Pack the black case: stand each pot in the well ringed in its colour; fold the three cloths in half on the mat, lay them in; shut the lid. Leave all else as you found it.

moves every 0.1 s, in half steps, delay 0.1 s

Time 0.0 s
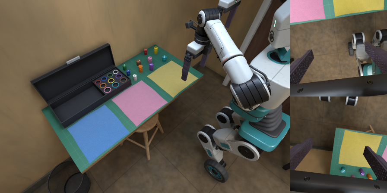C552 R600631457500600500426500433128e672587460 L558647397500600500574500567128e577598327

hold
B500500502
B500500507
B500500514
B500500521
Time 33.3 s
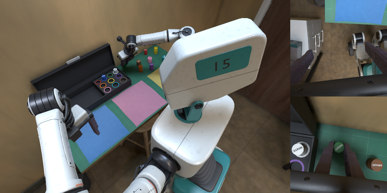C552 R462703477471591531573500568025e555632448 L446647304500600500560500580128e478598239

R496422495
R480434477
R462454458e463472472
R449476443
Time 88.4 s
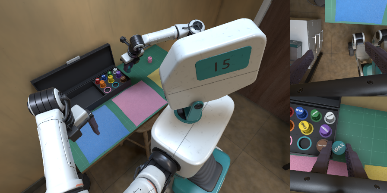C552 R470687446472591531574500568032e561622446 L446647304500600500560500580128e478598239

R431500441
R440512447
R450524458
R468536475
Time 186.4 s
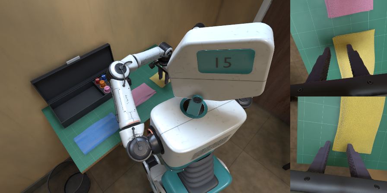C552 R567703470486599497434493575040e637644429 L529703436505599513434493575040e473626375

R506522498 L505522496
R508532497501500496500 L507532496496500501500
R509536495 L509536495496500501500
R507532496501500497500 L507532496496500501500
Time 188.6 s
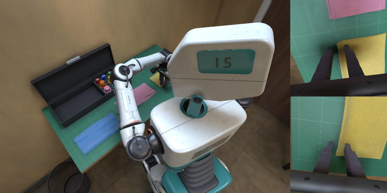C552 R568715469491600498434495575028e637648430 L530715436504600509434496575028e475633378

R497502503500500500492 L499502503500500500496
R497502503 L498502505
R497502503498500501496 L498502505499500498496
R497502503 L498502505
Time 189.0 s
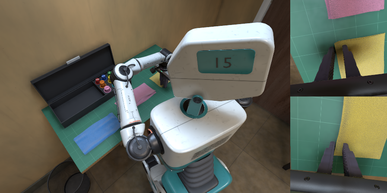C552 R567715470491600498434495575020e636648430 L530715436503600509434495575020e475633378

R497502503500498500496 L498502505500500500496
R495502504 L498502505
R496502501500500500497 L499502504500500500497
R497502503 L498502505
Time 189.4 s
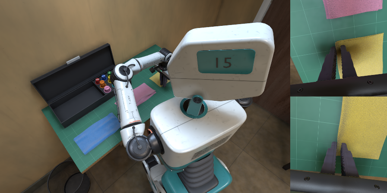C552 R567715470491600498433496575011e635648430 L529715437504600509434496575012e475633379

R497502503500500500495 L497502503500500500495
R495502504 L498502505
hold
R497502503 L498502505
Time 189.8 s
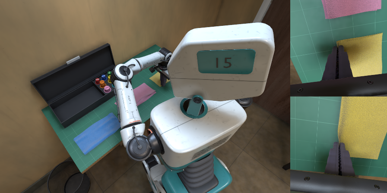C552 R566715471491600498434496575002e635648431 L529715438503600509434496575002e476633379

R497502503
hold
hold
hold
R496498501 L499498503e501490497
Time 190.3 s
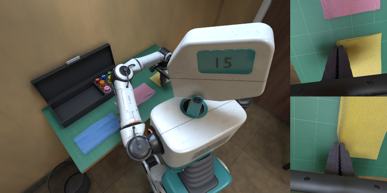C552 R566715471491600498434496575002e634648431 L529715438504600509434496575002e476634379

R497494503 L499492503
R497484503 L497484503502500499500
R497476503499500503500 L498476505
R494466506 L494466506502500499500
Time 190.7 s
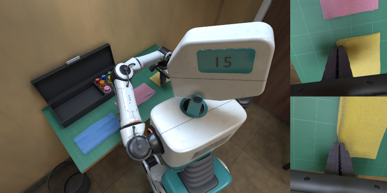C552 R565714472491600498434496575002e634647431 L528713439504599509434495575002e476632378

R492460509499500503500 L492460509502500499500
R489452510501500502500 L489454512504500499500
R486446513501500504500 L488446515
R482440517499500504500 L485440518504500499500
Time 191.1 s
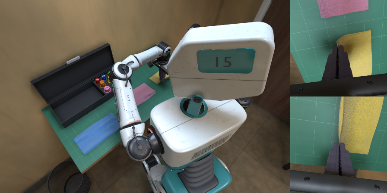C552 R563705473489599497434495575002e632644431 L527705441504599511434494575002e475628377

R481438517 L483438518
R476438510501500502500 L477436512503502501500
R472440503503502501500 L470440506
R469446489503506501500e478468499 L463444496503504501500
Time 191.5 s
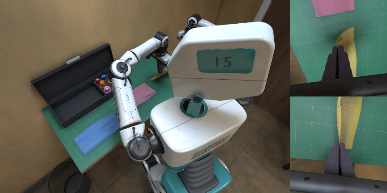C552 R559691476486599497434493575002e626640433 L523692444505599513434493575002e474624375

R463452477503508501500 L455454486503506501500
R458462464503508501500 L449462475503510503500
R457470455503510501500 L445470468501512502500
R457474449501512502500 L444476466501512502500
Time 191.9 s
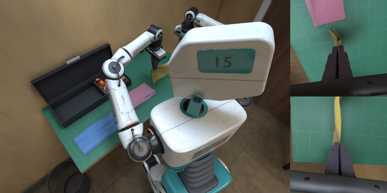C552 R551681472485599500438491578002e622634432 L513681441504599516438490578002e467619370

R458476447501512502500 L445478464501512502500
R458478447501512504500 L447478463501512502500
R457478447501512504500 L446476466501512502500e457488460
R455478448501512502500 L446478466501512502500e459490459
